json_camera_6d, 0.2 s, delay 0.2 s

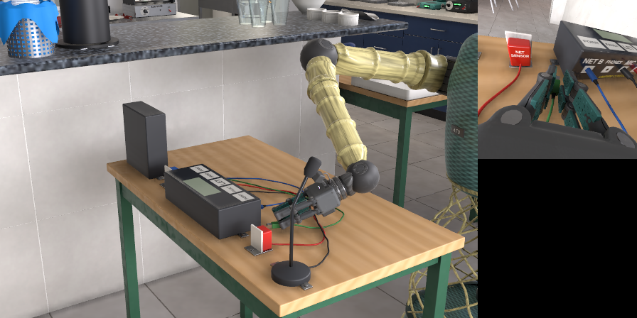R 114 149 1605, -89 45 2, -15 -34 93, 15. Base. Camera 731, -1 -94 -34
{"arm": {"position": [0.114, 0.149, 1.605], "rotation": [-0.423, -0.828, -0.368, -0.150, -0.336, 0.930], "gripper": 0.015}, "base": [0.000, 0.000, 0.000]}

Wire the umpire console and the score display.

{"arm": {"position": [0.101, 0.078, 1.635], "rotation": [-0.460, -0.805, -0.374, -0.178, -0.329, 0.927], "gripper": 0.000}, "base": [0.000, 0.000, 0.000]}
